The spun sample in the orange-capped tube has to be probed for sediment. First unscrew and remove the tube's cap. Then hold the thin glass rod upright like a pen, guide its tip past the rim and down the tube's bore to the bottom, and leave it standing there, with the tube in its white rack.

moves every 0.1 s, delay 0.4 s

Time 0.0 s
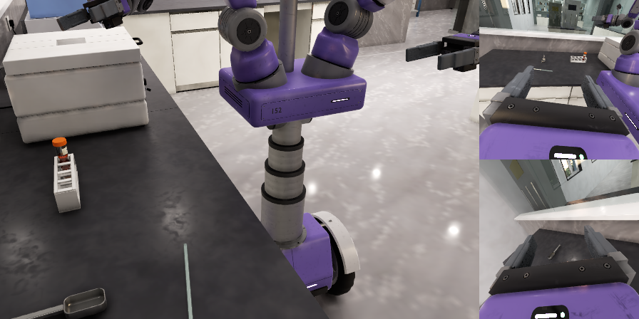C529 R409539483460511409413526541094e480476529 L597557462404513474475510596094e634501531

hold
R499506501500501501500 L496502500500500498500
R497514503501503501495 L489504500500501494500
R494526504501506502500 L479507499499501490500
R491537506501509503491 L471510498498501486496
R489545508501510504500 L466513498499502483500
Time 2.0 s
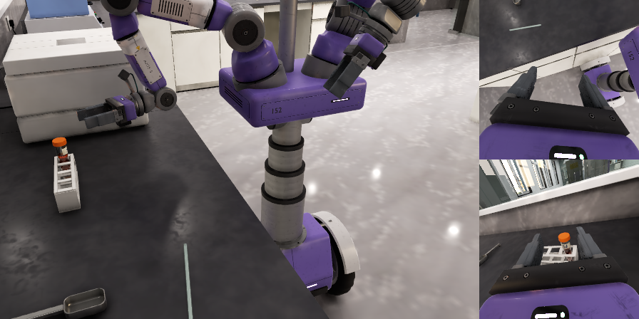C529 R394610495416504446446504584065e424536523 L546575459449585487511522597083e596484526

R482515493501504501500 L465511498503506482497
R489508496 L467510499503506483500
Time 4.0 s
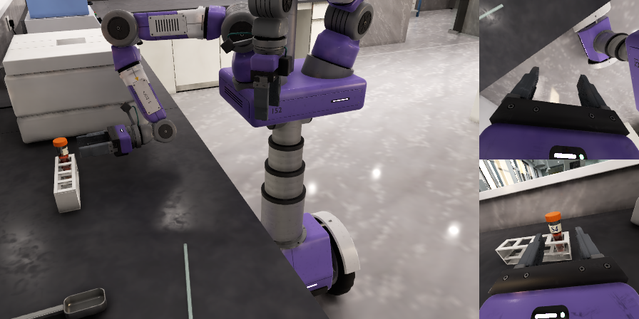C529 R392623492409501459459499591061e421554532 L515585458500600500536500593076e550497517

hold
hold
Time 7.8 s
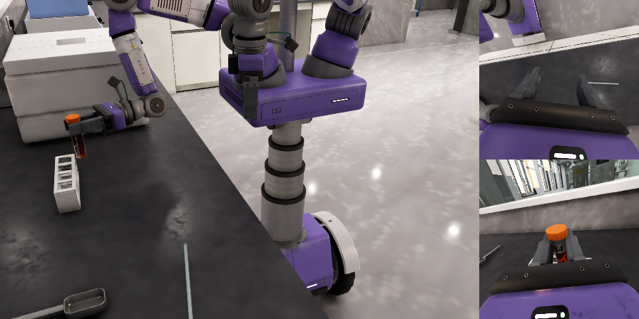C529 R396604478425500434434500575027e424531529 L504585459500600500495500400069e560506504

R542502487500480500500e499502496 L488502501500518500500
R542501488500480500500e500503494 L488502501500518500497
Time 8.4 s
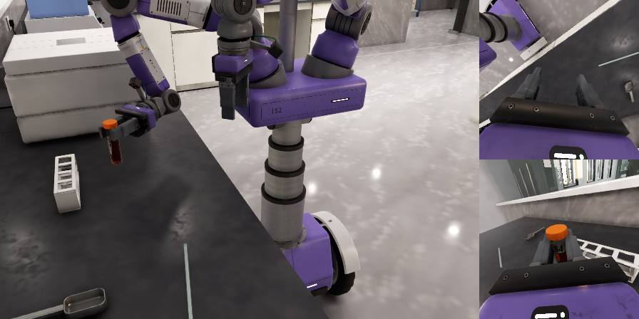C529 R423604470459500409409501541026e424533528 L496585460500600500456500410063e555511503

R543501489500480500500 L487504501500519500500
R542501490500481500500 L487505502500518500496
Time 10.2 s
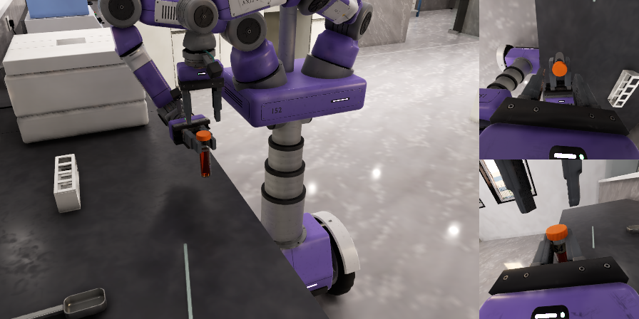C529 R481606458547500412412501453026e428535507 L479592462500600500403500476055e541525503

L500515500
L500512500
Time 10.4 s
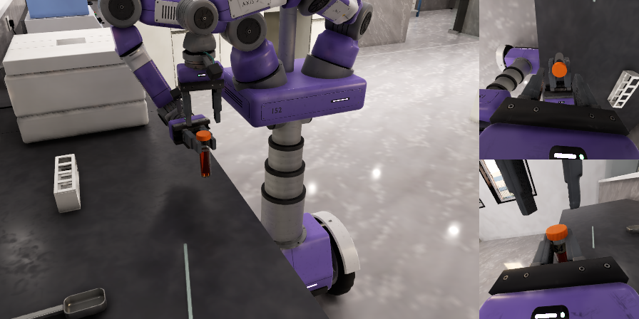C529 R481606458547500412412501453026e428535507 L479594462500600500403500476055e541526502

L500507499
hold
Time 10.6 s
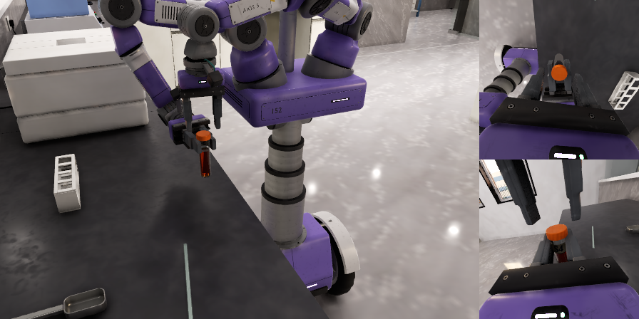C529 R481606458547500411411501453026e428535507 L479598461500600500403500476055e541528501

L500501500
hold
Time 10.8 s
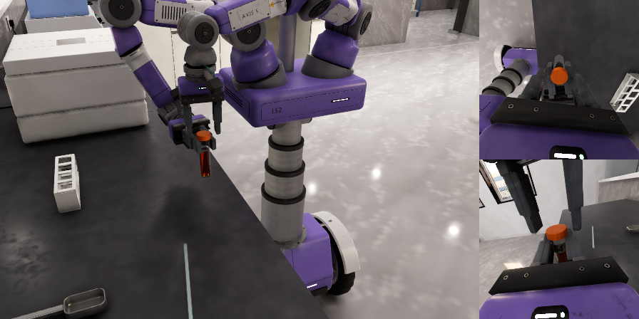C529 R481606458547500411411501453026e428535507 L479600461500600500403500476051e541529501

L500500500500500500460
L500500500500500500460
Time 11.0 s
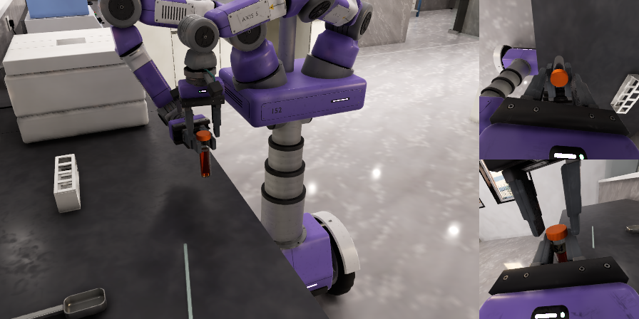C529 R481606458547500411411501453026e428535507 L479601461500600500403500476050e541529501

L500500500500500500464
R500500500
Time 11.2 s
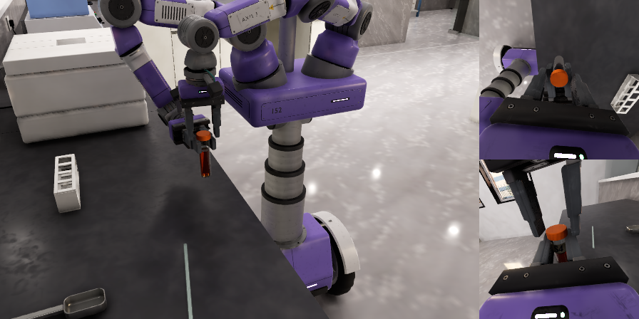C529 R481606458547500411411501453026e428535507 L479601461500600500403500476050e541529501

hold
hold
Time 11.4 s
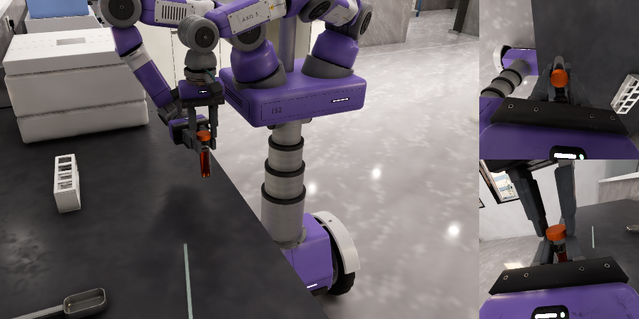C529 R481606458547500411411500453026e428535507 L479601461500600500403500476033e541529501

L500500500500488500500
L500500500500475500500
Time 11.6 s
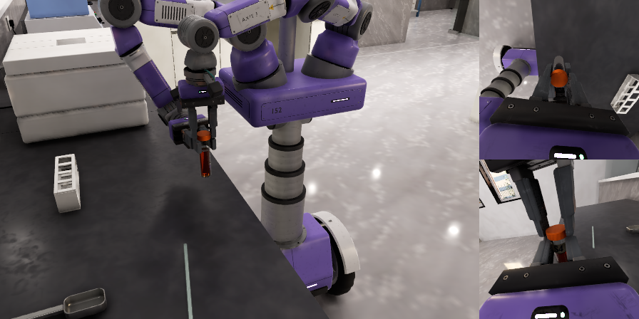C529 R481606458547500412412500453026e428535507 L479601461500600500403500476033e541529501

R500500500499501500500 L499500500500461500500
L499500500500450500500
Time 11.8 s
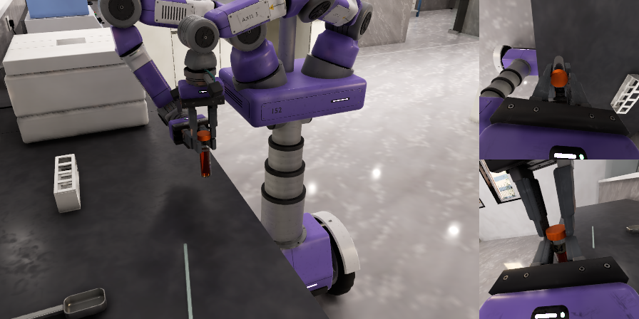C529 R481606458547500412412500453026e428535507 L479601461500600500403500476033e541529501

R500499500 L499500500500445500500
R501499500500501500500 L500499500500445501500
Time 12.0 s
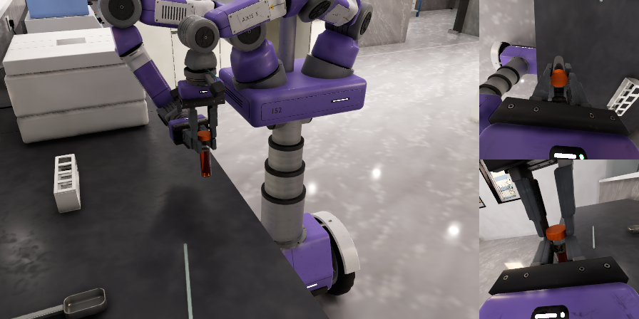C529 R481606458547500412412501453026e428535507 L479601461500600500411500454033e541529501

L500499499500446501500
L499500499500446500500
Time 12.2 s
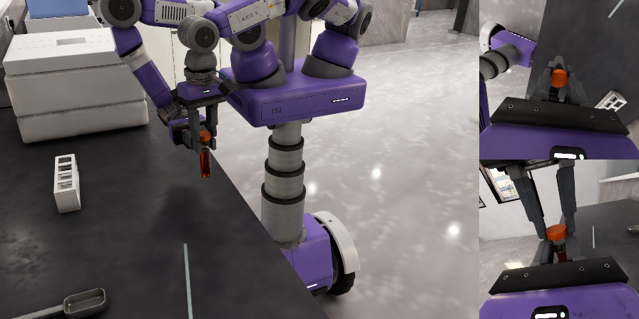C529 R481606458547500412412500453026e428536507 L479601461500600500428500431033e540528502

L499500499500445500500e497500503
L499500499500445501500
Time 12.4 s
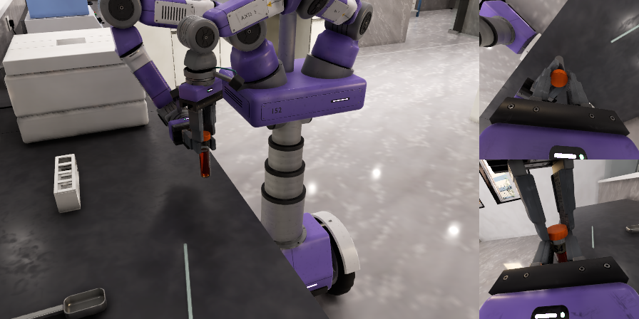C529 R481606458546500411411500454026e428536507 L479601461500600500461500408033e539527503

L499500499500445501500
L499499498500445501500
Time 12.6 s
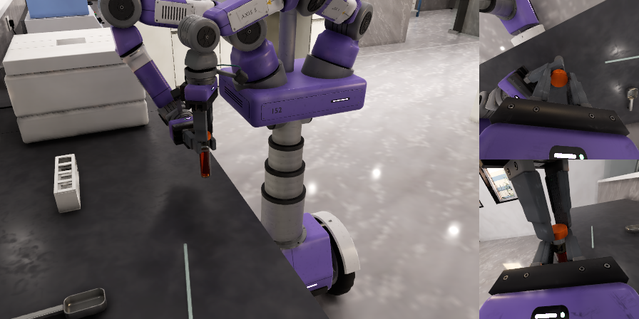C529 R481606457546500411411501454026e428536507 L479601461500600500499500400033e538526504

L499500498499446500500
L499500498499446500500
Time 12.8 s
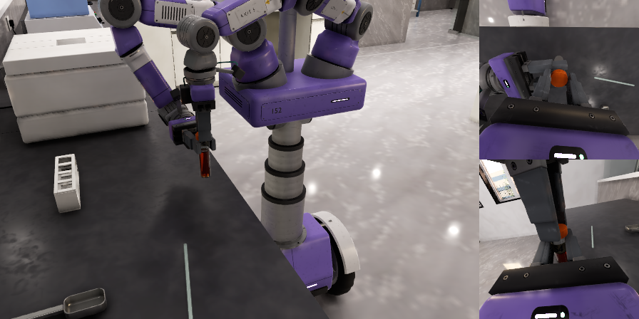C529 R481606457546500411411501454026e428536507 L479601462500600500539500408033e538526505

L499500498499445501500
R500499502 L500500498499445501500
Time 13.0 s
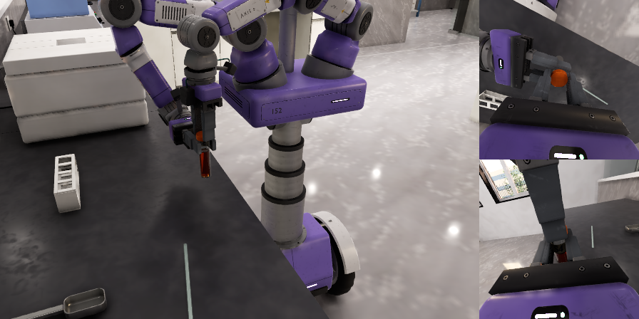C529 R481606457546501411411500454026e428535507 L479601462500600501572500430033e536525506

L500500498499445501500
L500500497500445500500
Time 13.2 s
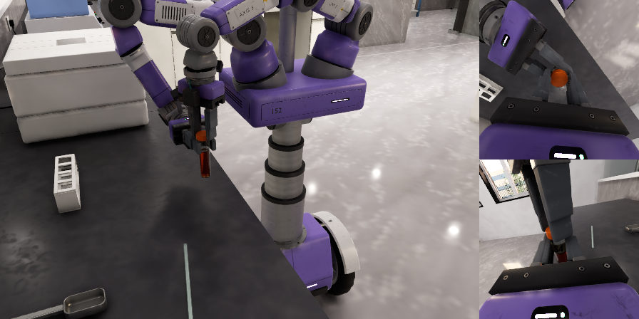C529 R481606457546500411411501454026e428536507 L479601462501600501593500463033e535525507

L500500497500446500500
L501500497499446500500
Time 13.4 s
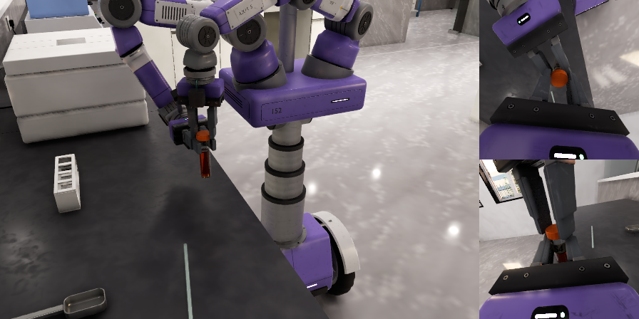C529 R481606457546500411411500454026e428536507 L479601462500600501600500503033e534524509

L501500498499445500500
L501500498499446500500
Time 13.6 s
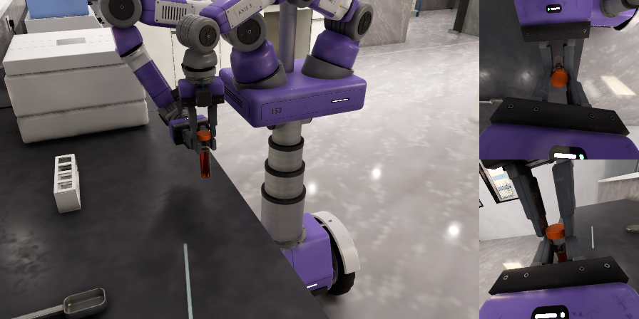C529 R481606457546500411411500454026e428535507 L479601462500600501591500542033e532524510

L501501498499454500500
L501501498499465500500
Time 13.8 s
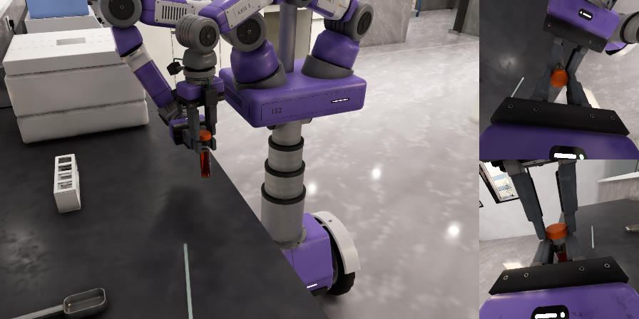C529 R481606457546500411411500454026e428535507 L479601462500600501567499574033e531524511

L501501498499480500500
hold
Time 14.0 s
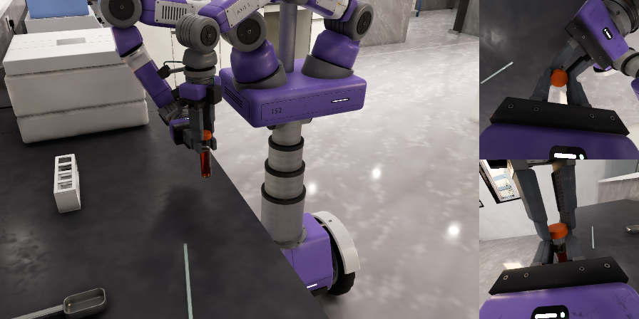C529 R481606457546500411411500454026e428535507 L478601462499600501533499594033e530523513

L502501499500499499500
hold
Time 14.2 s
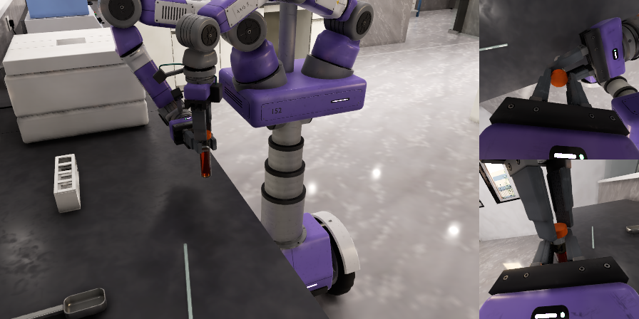C529 R481606457546500411411500454026e428536507 L478601462499600501507500600033e529523514

hold
L500501499499493500500
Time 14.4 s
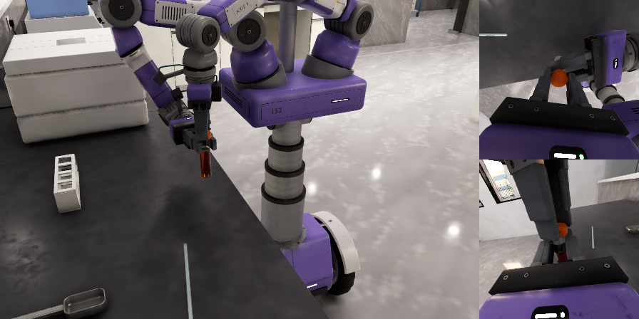C529 R481606457546500411411500454026e428536507 L478601461499600500501500600033e529523514

L499501500499485500500
L499501500500475500500
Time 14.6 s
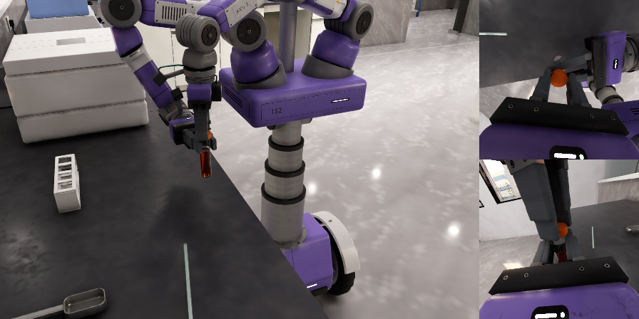C529 R481606457546500411411500454026e428536507 L478601462500600501500499600033e529523514

L499501500500467500500
L500500500500466500500
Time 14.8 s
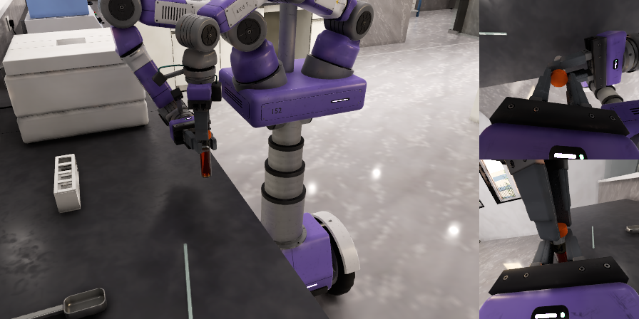C529 R481606457546500411411500454026e428536507 L478601462499600500493500600033e529523514

L500500500500471500500
L500498500500483500500
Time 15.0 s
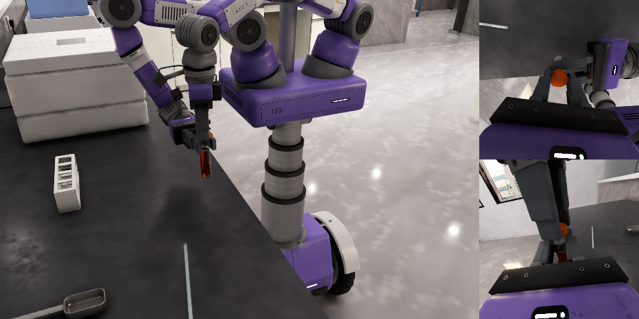C529 R481606458546500411411500454026e428536507 L478601462499600500479499598033e528524514

L500495500500494500500
L500495500500499500500
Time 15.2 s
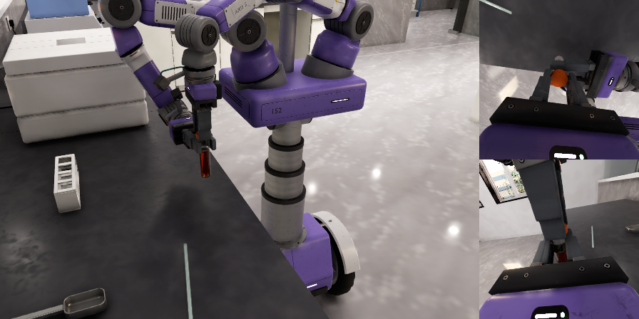C529 R481606458546500411411500454026e428536507 L478601461499600500455500589033e527524515

hold
hold
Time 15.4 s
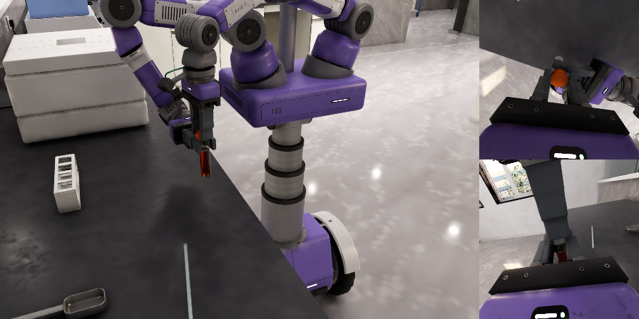C529 R481606458546500411411500454026e428536507 L478600461500600500442500582033e527524516

hold
L500493501500501500500
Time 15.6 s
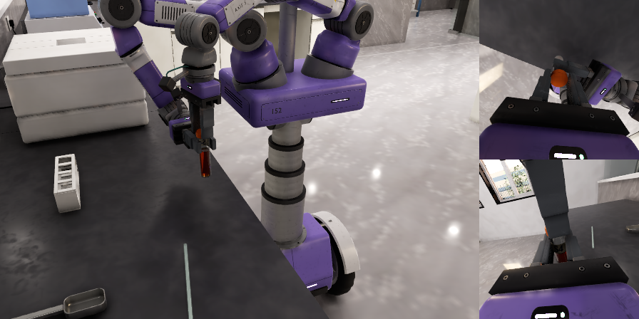C529 R481606458546500411411501454026e428536507 L478599461499600500441500581033e527523516

L500487502500503500500
L499489503500508499500
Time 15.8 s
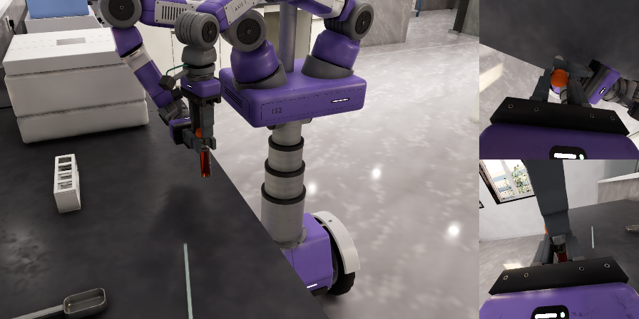C529 R481606458546500411411501454026e428536507 L478599461499600500441500581033e527523516

R499500500 L498496505500512499500
R492500501500503500500 L498501506500516500500
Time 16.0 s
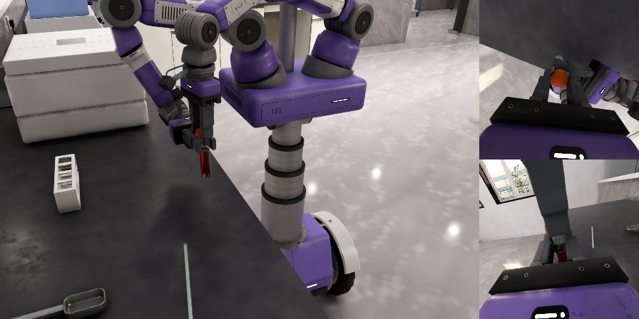C529 R481606458546500411411501454026e428536507 L478598462500600500442500581033e527523516

R484499503500507500500 L498502507500518500500
R476499505500511500500e495500515 L498505507500518500500
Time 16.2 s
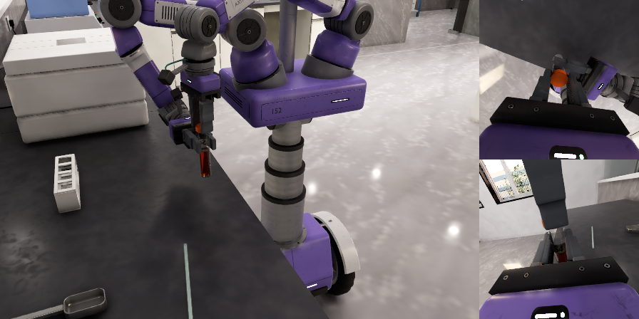C529 R481606458546500411411500454026e428536507 L478595462500600500446500584033e527522517

R468499506500514500500e494500520 L498508507500518500500
R462499507500517500500e495500519 L498512506500518500500
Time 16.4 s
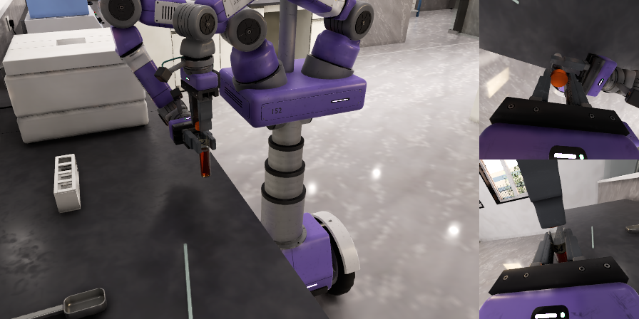C529 R480606458544500410410500456026e428536508 L478596463500600500456500590033e527521517

R459499508500519500500e496500518 L499516505500518500500
R458499509500519500500 L499521504500518500500
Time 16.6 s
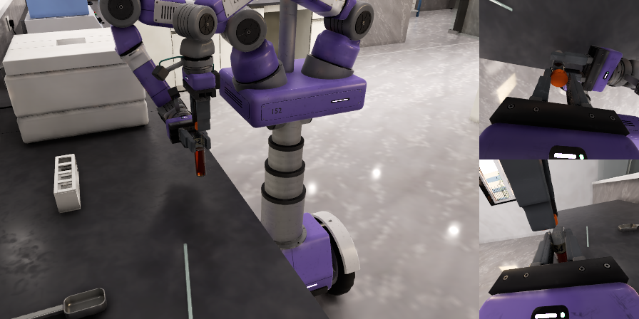C529 R475606459537500407407501463026e427535510 L477596465500600500469500595033e527520518

R458499509500519500500 L499526504500518500500
R458499509500519500500 L499531503500518501500
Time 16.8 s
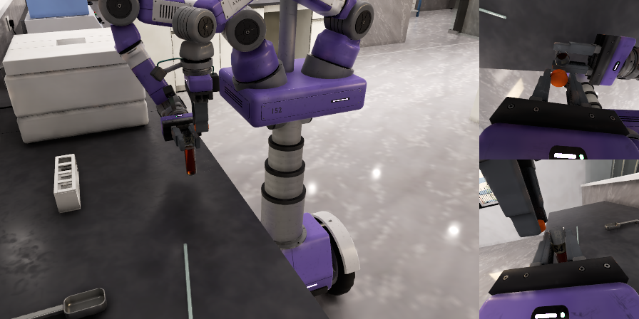C529 R467605460526500403403501474026e425535515 L477599466500600500482500598033e527520518

R458499510500519500500 L500535502500518501500
R458499510500519500500 L500538502500519500500
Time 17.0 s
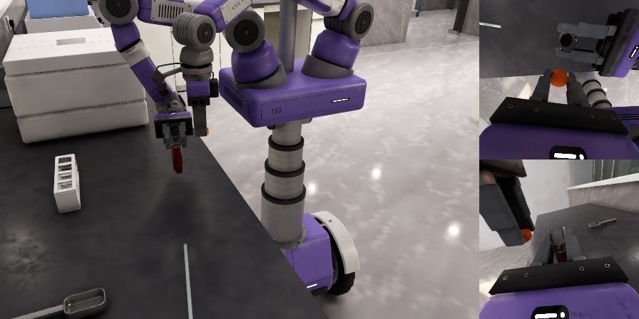C529 R458605462512500401401501488026e425535518 L477603467500600500495500600033e527521517

R458499511500519500500 L499538502500519500500
R458499511500519500500 L499537502500518500500
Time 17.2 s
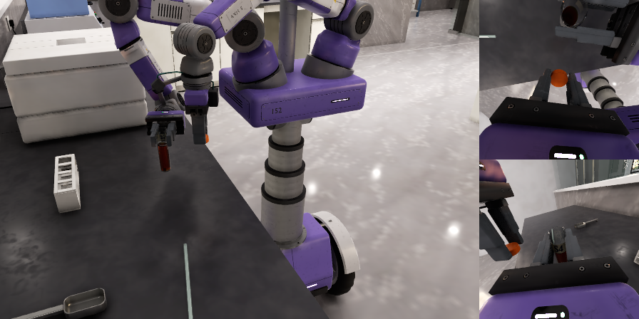C529 R449605464498500400400501502026e424534521 L476610468500600500509500600033e526523516

R458498511500519500500 L499537502500517500500
R458498511500520500500 L499534502500516500500
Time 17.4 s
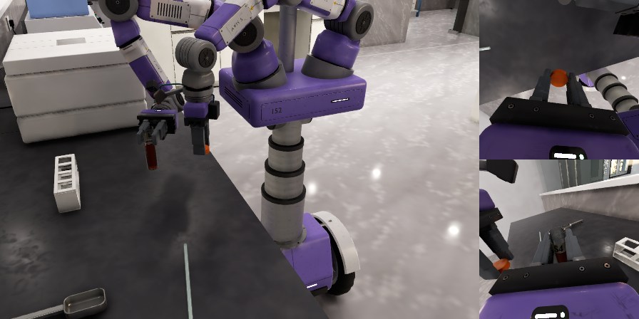C529 R440605466484500401401501516026e424534524 L476618468500600500523500597033e526527515

R459499512500520500500 L499531502500514501500
R459499512500519500500 L500525501500510501500
